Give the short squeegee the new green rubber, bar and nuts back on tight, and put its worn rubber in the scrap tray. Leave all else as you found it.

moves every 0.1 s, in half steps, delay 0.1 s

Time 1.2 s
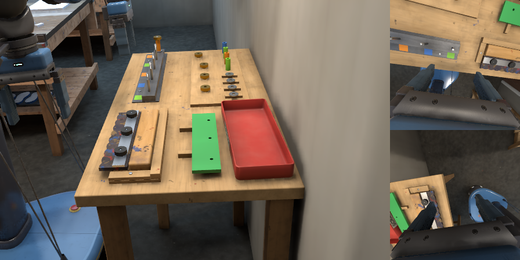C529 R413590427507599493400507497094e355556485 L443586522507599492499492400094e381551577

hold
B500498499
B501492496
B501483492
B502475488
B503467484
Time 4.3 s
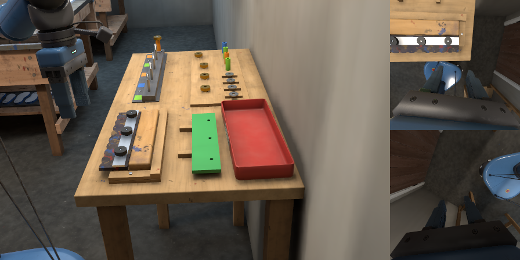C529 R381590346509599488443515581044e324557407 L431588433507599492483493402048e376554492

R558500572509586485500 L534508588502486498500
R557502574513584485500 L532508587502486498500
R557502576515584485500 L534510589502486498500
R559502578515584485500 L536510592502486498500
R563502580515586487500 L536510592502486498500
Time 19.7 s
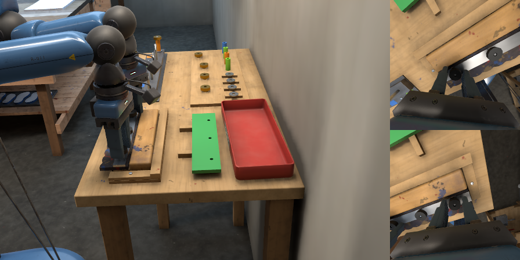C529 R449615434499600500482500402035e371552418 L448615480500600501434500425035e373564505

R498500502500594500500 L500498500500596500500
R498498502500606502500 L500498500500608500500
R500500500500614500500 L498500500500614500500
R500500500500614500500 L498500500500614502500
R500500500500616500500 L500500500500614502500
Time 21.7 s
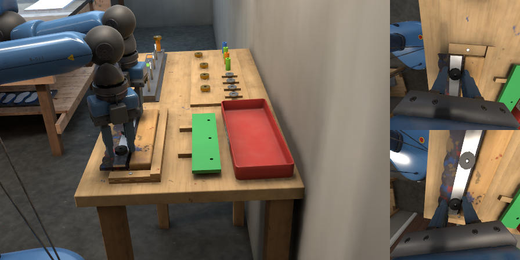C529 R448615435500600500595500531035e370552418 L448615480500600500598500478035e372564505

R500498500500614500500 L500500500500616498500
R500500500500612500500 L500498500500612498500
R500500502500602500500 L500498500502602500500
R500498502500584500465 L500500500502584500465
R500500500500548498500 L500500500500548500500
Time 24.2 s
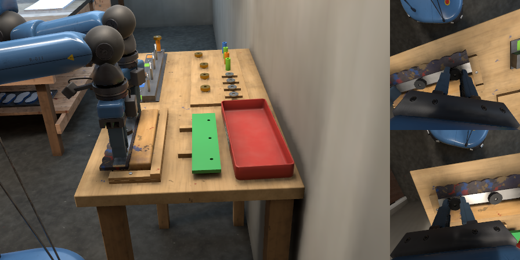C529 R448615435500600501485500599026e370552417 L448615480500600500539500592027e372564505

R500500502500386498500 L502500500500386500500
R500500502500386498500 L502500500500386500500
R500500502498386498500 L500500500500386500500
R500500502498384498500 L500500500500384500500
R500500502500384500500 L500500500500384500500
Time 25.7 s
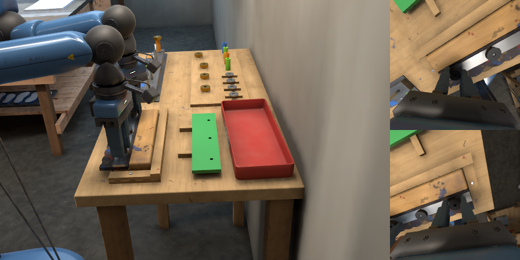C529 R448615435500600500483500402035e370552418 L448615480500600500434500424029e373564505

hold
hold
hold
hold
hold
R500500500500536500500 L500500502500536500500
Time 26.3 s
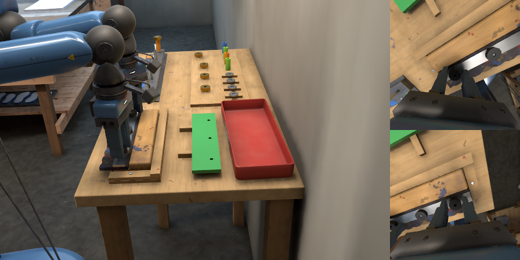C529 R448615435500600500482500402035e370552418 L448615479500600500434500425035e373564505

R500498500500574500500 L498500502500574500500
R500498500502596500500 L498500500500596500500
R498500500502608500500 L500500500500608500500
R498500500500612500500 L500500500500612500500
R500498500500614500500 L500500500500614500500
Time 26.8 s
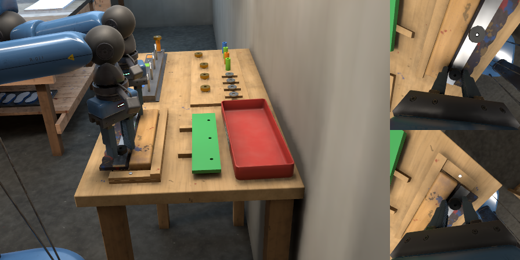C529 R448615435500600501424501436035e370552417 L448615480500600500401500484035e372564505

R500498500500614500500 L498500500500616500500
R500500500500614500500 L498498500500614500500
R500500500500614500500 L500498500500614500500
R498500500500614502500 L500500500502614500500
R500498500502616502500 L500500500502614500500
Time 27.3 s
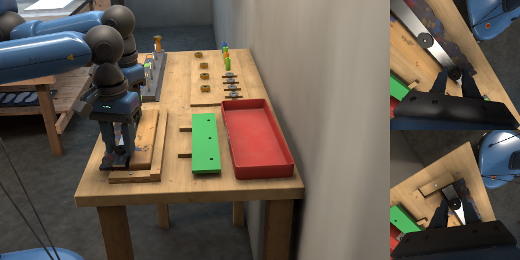C529 R448615435501600500408501538035e370552418 L448615480500600499441501581035e372564505

R500498500502616500500 L500500500500616500500
R500500498500614500500 L500500500500616500500
R500500500500614500500 L498500500500614500500
R500498500500614500500 L498498500500614500500
R498500500500614500500 L500498502500614500500
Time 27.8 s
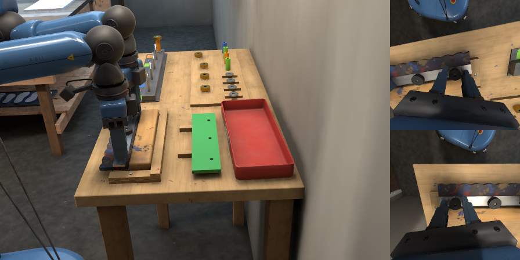C529 R448615435500600500493500600035e370552417 L448615480500600499546500589035e372564505

R500500500500616500500 L500500502502614500500
R500500500502614500500 L500500500502614500500
R500498500502614500500 L500500500500614500500
R500498500500614500500 L500500500500614500500
R500498500500614500500 L498498500500614500500
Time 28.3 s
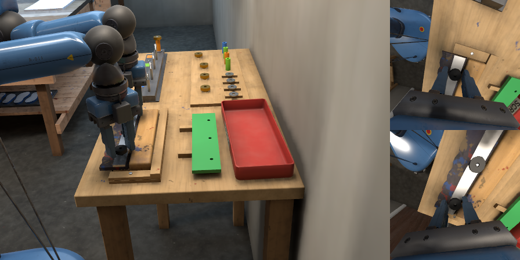C529 R448615435500600501586499551035e370552417 L448615480500600500600500500035e372564505

R498500500500614500500 L498498500500614500500
R498500500500616500500 L500500500500616500500
R500500500502612500500 L500500500500612500500
R500500500502600500500 L500500500500600500500
R500498500500584502465 L500500500500584500465
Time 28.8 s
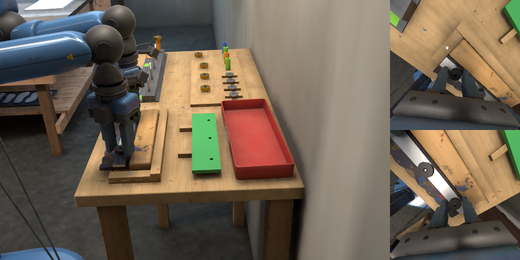C529 R448615435501600500585500447035e370552417 L448615480500600500546500411035e372564505

R500498500500550500500 L500500500500550500500
hold
R498500500500502500500
hold
hold
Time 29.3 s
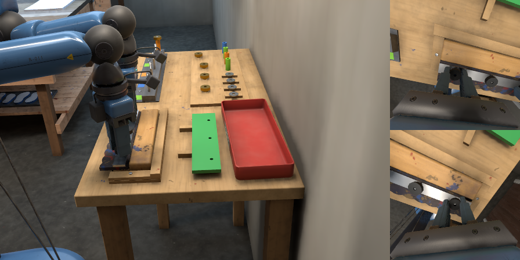C529 R448615435500600501557500418026e370552417 L448615480500600500507500400027e372564505

R500500498500494500500 L500498502500494500500
R500500498500464500500 L500498502500464500500
R500500498498430500500 L500498502500430500500
R500500498498404500500 L500498502500404500500
R500500498500390500500 L500498502500390500500
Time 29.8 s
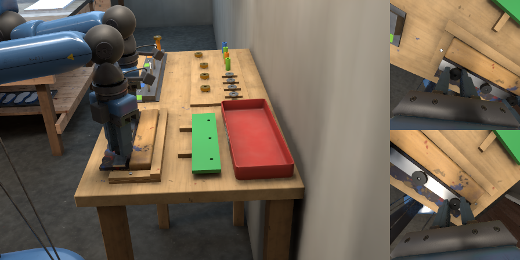C529 R448615435500600501583500444026e370552417 L448615480500600500542500409027e373564505

R500500498500386500500 L500498502500384498500
R500500498498384498500 L498498502500382500500
R500500498498384498500 L498498502500384500500
R500500498500384500500 L498498502500384500500
R500500498500384500500 L498500502500384500500
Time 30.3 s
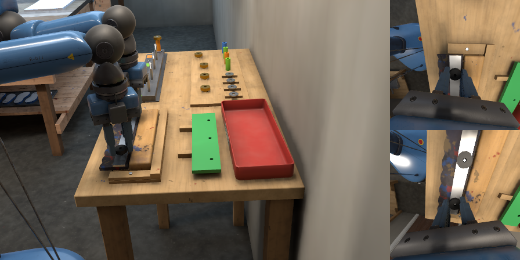C529 R448615435500600500588500547026e370552417 L448615479500600500600500495027e372564505

R500500498500384498500 L498500504500382500500
R500500498500384498500 L498500504500382500500
R500500498500382498500 L498500504500382502500
R500500498500384498500 L498500502500384502500
R498500498500384500500 L498500502500384500500
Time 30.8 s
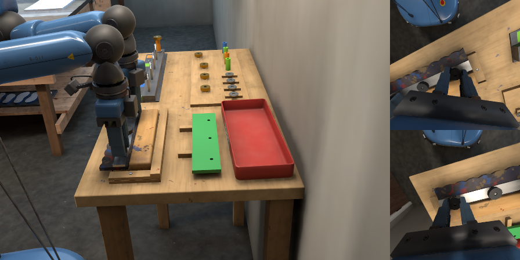C529 R448614435500600501497499600026e370552417 L448615480500600499549500587027e372564505

R498500498500384500500 L498500502500384500500
R498500498500384500500 L498500502500382502500
R498500498498384500500 L498500502500382502500
R500502498498382498500 L498500502500384500500
R500502498500384498500 L498500502500384500500
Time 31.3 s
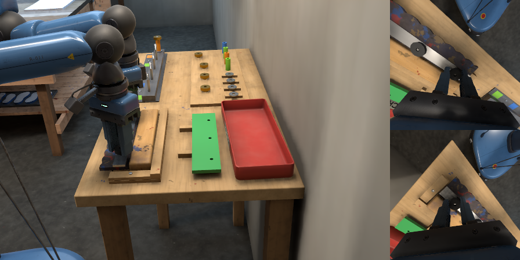C529 R448614435500600501410500543026e370552417 L448615480500600500444500583027e372564505

R500502498500384498500 L498500502500384500500
R500502498498384498500 L498500502500384502500
R500502498498384498500 L498500500500382502500
R500502498500384498500 L498500500500382500500
R500502498500386498500 L498500500500386500500
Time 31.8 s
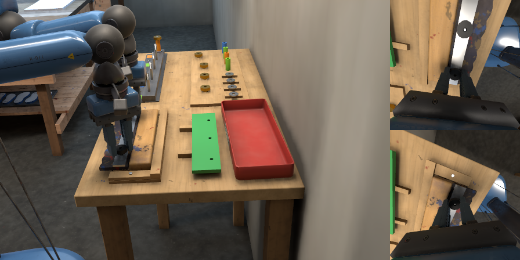C529 R448614435500600500421500439026e370552417 L448615480500600500401500487027e372564505

R500502498500396498500 L500500500500398500500
R500502498500414500510 L500500500500416500510
R500502498500448500509 L500500500500452500508
L500500502500484500500
hold
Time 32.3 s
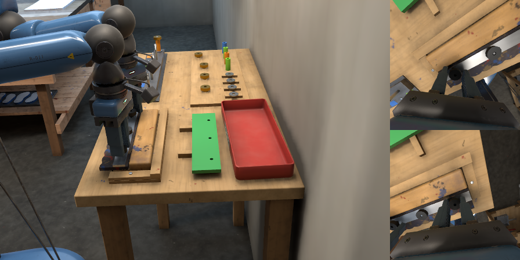C529 R448614435500600500482500402028e370552417 L448615480500600500434500425037e372564505

R500500500
hold
hold
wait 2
R500500500500536500500 L500500498500536500500
R500500500500574500500 L500500498500574500500
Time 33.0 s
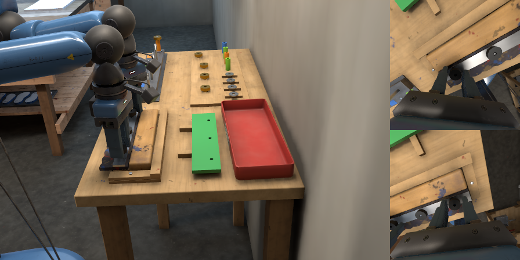C529 R448615434500600500482500402035e370552417 L448615480500600500434500425035e372564505

R500500500500594500500 L500498500500596500500
R500498500500608500500 L500498500500608500500
R500498500500614500500 L500500500500612500500
R500500502500614500500 L500500500500614500500
R500500502500614500500 L498500500500616500500
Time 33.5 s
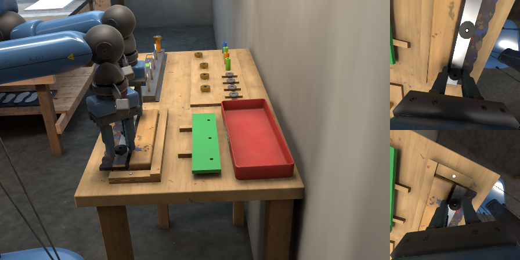C529 R448615434500600500411500454035e370552417 L448615480500600500400500505035e372564505

R500500500500616500500 L498498500500616500500
R498500500500614500500 L500498500500614500500
R498500500502614500500 L500500500500614500500
R500498500502614500500 L500500500500614500500
R500498500500614502500 L500500500500614500500
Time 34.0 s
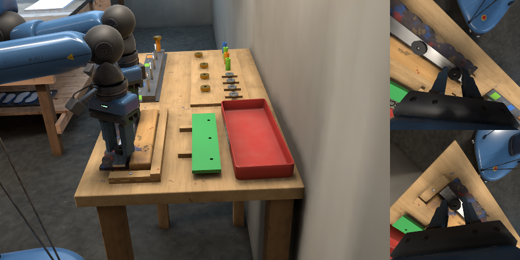C529 R448615435500600500418500558035e370552417 L448615480500600500460501592035e372564505

R500500500500616502500 L500500500500614500500
R500500500500616500500 L500498500500614500500
R500500500500614500500 L500498500500616500500
R500500500500614500500 L500500500500616500500
R500498500500614500500 L498500500500614498500
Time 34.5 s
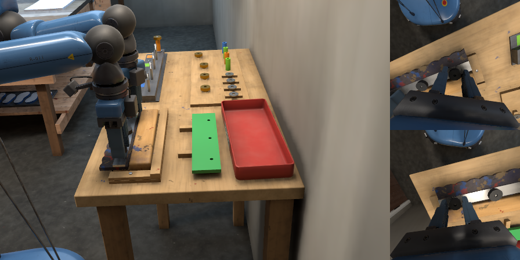C529 R448615435500600500515500599035e370552417 L448615480500600499564501577035e372564505

R498498502500614500500 L498498500500614498500
R498500502500614500500 L500498500502614500500
R500500500500614500500 L500500500502614500500
R500500500500614500500 L500500500500614500500
R500500500500614500500 L500500500500614500500
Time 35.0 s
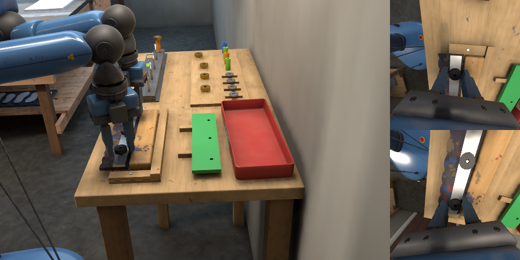C529 R448615435500600500595500531035e370552418 L448615480500600500598500478035e372564505

R500500500500616500500 L500498500500616500500
R500498500500612500500 L498498498500612500500
R500498500500600500500 L500500498500600500500
R500500500500584500465 L500500500500584500465
R500500500500550500500 L500498500500550500500
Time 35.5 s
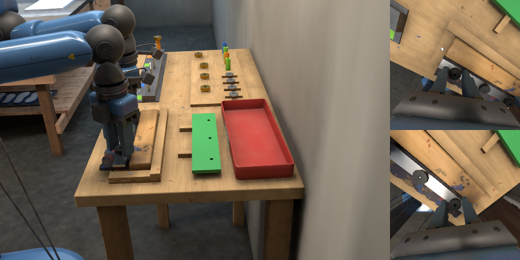C529 R448615435500600500574500433035e370552418 L448615479500600500529500404035e372564505

hold
L500500500
hold
hold
R500498502500494500500 L500500500500494500500
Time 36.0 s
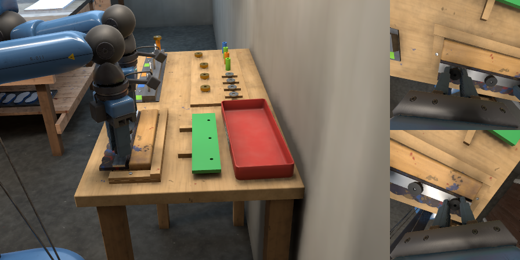C529 R448615435500600500557500418026e371552418 L448615479500600500507500400027e373564505

R500498502500464498500 L500500500500464500500
R500498502500430498500 L500500500500430500500
R500498502500406500500 L500500500500406500500
R500498502500392500500 L500500500500392500500
R500498502500386500500 L500500500500386498500
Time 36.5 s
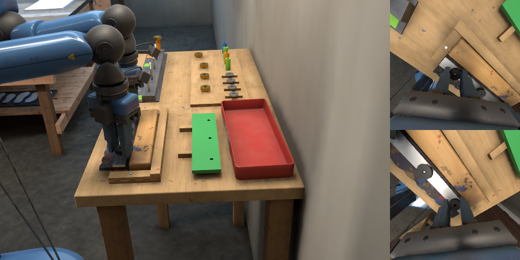C529 R448615435500600500593500463026e370552418 L448615479500600500560500420027e373564505

R500500502500384500500 L500500500500384498500
R500500500500384500500 L500500500500386500500
R500500500500386500500 L500500500500386500500
R500500500500386500500 L498500500500386500500
R500500502500384500500 L498500500500384500500
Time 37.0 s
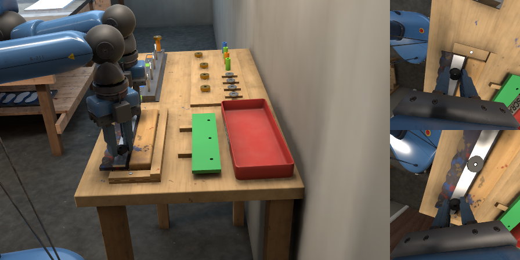C529 R448615435500600500575500566026e370552418 L448615479500600500598500518027e373564505

R500500502500386500500 L500500500500384500500
R500500502500386500500 L500500500500386500500
R500500502500386500500 L500500500500386498500
R500500502502384500500 L500500500500386500500
R500500502500384500500 L500500500500386500500
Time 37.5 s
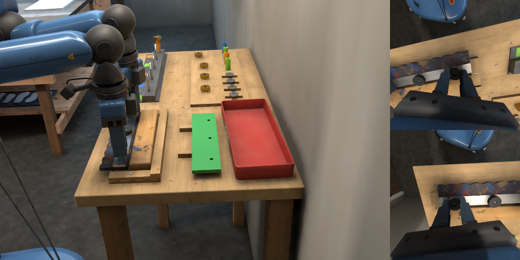C529 R448615435500600500475500597026e370552418 L448614479500600500528500596027e373564505

R500500502500386500500 L498500500500386500500
R500500502500386500500 L498500500500384500500
R500500502500386500500 L500502500500384500500
R500500502500386500500 L500502500500386500500
R500500502500384500500 L500502500500386500500
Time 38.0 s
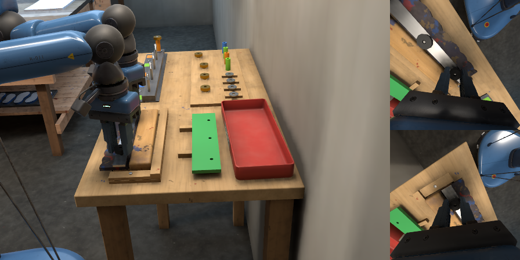C529 R448615435500600500402500521026e370552418 L448614479500600500427500568027e372564505

R500500502500384500500 L500502500500386500500
R500500502502386500500 L500502500500386500500
R500500502502386500500 L500502500500384500500
R500500502500388500500 L500502500500386500500
R498500502500398500500 L500502500500398500500
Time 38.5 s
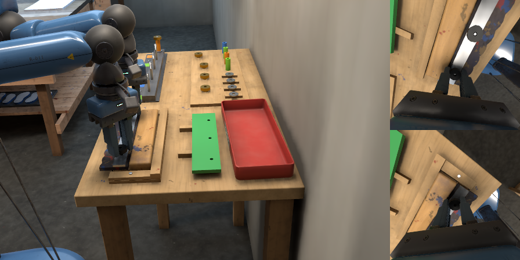C529 R448615435500600500437500423026e370552417 L448614480500600500406500466027e372564505

R498500502500416500500 L500500500500416500500
R500496502500452500500 L500496500500452500500
R500490502500484500500 L500492500
R498486500 L500488500
R498486500 L500484500
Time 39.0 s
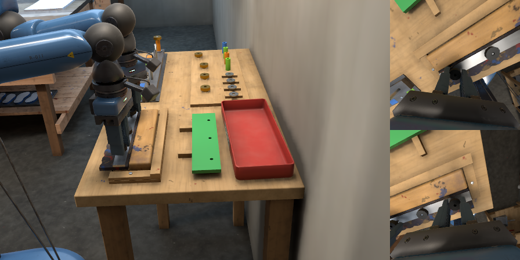C529 R448613435500600500483500401026e370552418 L448613479500600500434500425027e372564505

R498488500 L500486500
R500488500 L500490500
L500494500
R500498500 L500496500
hold
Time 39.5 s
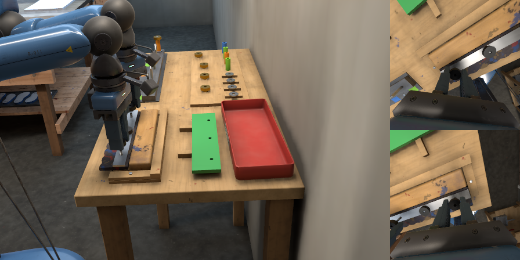C529 R448611435500600500482500402026e370552418 L448611479500600500434500425027e373564505

hold
R516498499 L516500501500498500500
R532498501 L534500501500496500500
R546500500500502500500 L546500500500494500500
R552504501 L550504501
R540510502500502500500 L538510502500498500500
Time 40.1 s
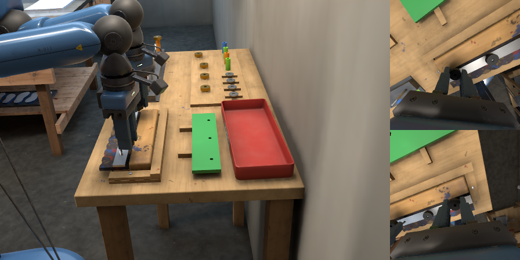C529 R454611435500600500482500402026e376548418 L454611480500600500436500423027e379563503

R520514500 L520516500500498498500
R506516499 L506516501
R500512500500500498511 L498514500500500500511
R498506500 L496508500500500500500
hold
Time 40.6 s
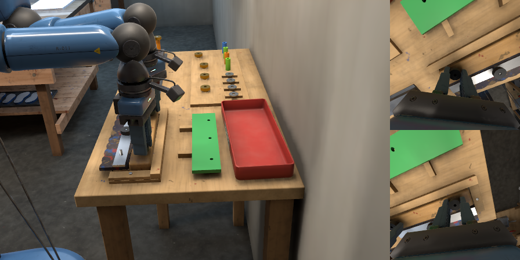C529 R460615435500600500481500402026e383543419 L460615480500600500437500422027e383562502

R500502500
hold
hold
R500496500 L500496500
R500488500 L498482500500502498500
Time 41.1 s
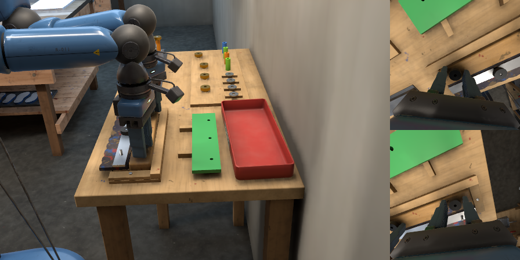C529 R460615435500600500481500402037e383543419 L460615480500600500437500422038e383562502

R500480500 L496466502502512496500
R498478500 L490466503507546485500
R498480500 L482474504513580473500
R498486500 L476480504517594467500
R498494502500506500500 L474484504521596468500
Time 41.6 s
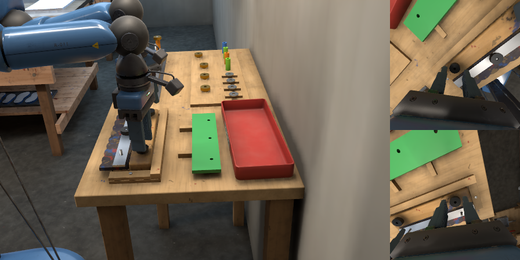C529 R460611435500600500481500402037e382543419 L458608480512599503415512448038e376564504

R497498506500534500500 L472488499529596469500
R495500510500566500500 L472490497535596469478
R493500513500592500500 L474492496541592470500
R491500515500604500500 L473494491547588468500
R490500517500610500500 L471494489553584469500
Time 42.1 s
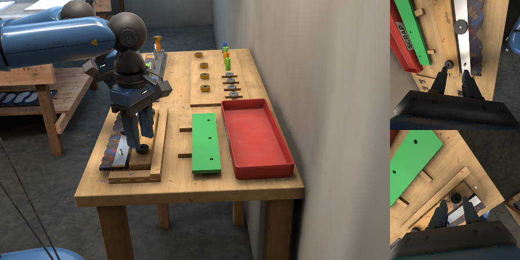C529 R459610437500600500439500420037e381544420 L450605480546589504418540540029e353565513

R490500517502610500500 L471496487559580469500
R491500515502610500500 L473500485565576470500
R491500515500612502500 L473502483569572468500
R492500517500612502500 L476504480573566469500
R492500517500610500500 L478506478577562469500
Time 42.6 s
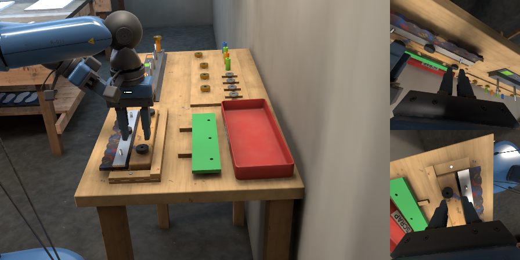C529 R457610441500600500401500514037e379545422 L442604476574567505484510598016e340561528

R491500515500610500500 L480510476583556470500
R491500515500610500500 L480512474587548470500
R491500515500610500500 L485514470589542470500
R491500515500612500500 L489518469591536468500
R491500515500612500500 L493520465593530468500
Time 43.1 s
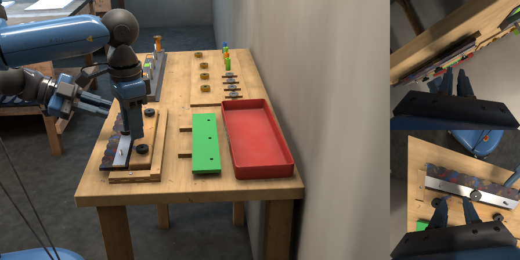C529 R454610446500600500464500593037e378546423 L436608469592538505524433570016e348561534

R491500515502610500500 L495524465591526470500
R493500515502610500500 L498530474568518478500
R491500515500610500500 L501534484541510486500
R490500517500612500500 L505532492521504494500
R490500517500610500500 L504526500
